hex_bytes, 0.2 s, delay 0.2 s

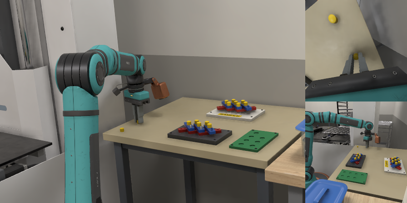R -100 532 1779, 0 100 0, -62 0 78, 15. Camera 549, -2 25 97, 100 8 0

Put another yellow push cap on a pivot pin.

7F776A6648038037D3FFF
